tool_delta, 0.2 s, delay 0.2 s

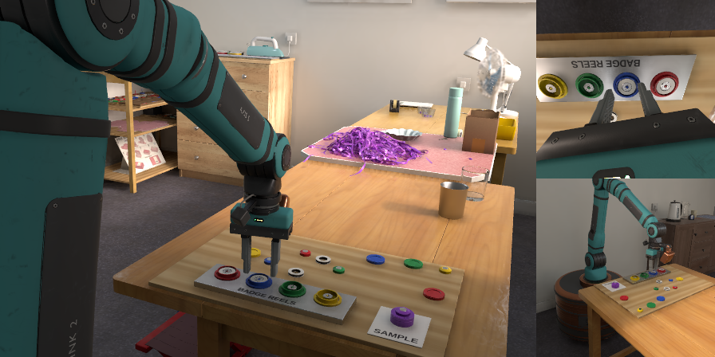R -2 454 921, 0 100 0, -97 0 22, 42. Camera 508, 1 29 96, 100 -3 0

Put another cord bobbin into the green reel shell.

R440457512500500500500
